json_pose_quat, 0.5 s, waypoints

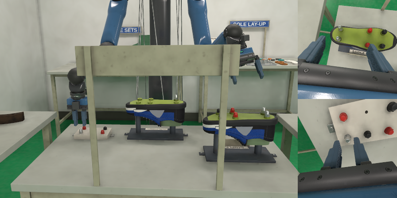R 577 -324 853, 0 0 -100, -3 100 0, 30. L 639 408 1085, 61 21 -77, 6 -97 -21, 94. Base. Camera 1803 151 1304, -96 -12 -26, -12 99 -2
{"right": {"position": [0.577, -0.324, 0.853], "rotation": [0.001, -0.015, 1.000, -0.001], "gripper": 0.030}, "left": {"position": [0.639, 0.408, 1.085], "rotation": [0.112, -0.940, 0.004, -0.323], "gripper": 0.094}, "base": [0.000, 0.000, 0.000]}

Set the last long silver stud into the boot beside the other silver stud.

{"right": {"position": [0.577, -0.324, 0.819], "rotation": [0.000, -0.017, 1.000, 0.000]}}
